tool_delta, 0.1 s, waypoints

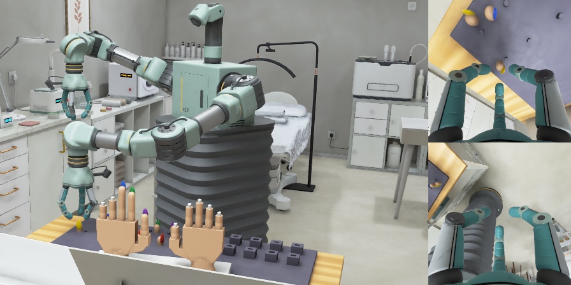R -482 348 1947, 1 100 0, -1 0 100, 39, tips 0 -28 146, 24 14 146, -24 14 147. L -387 585 1585, 0 100 0, 88 0 -47, 39, tips 0 27 146, 23 -14 146, -24 -14 147. Base. Camera 653, 1 22 98, 100 -4 0

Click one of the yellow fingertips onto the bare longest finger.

R500500500500499500500t500501500i500500500m500500500 L500500515500501499491t500495501i496502500m505503500 B500500500
